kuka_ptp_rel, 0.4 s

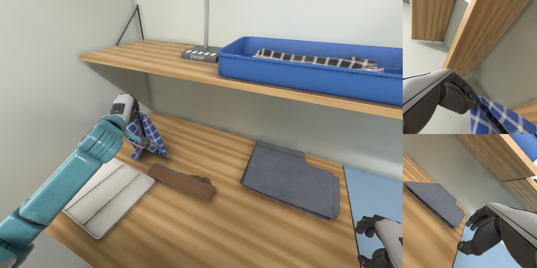R joints 23 39 -30 144 2 -87 47, 463 -199 903, 35 0 -94, 94 0 35, 40, tips 15 20 125, 21 74 125, 4 74 125. L joints 11 42 8 127 -14 -60 51, 545 464 1011, 67 38 -64, -56 -32 -77, 0, tips 16 -41 123, 21 -55 125, 4 -56 124. Torso joints 249. Base. Head 26 37. Camera 170 38 1317, 72 35 -61, 44 -90 0

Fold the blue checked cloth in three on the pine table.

R: GRIP(39.5)
L: PTP_REL {A1 -5.38, A2 3.63, A3 7.78, A4 7.18, A5 8.38, A6 -2.70, A7 -1.80}
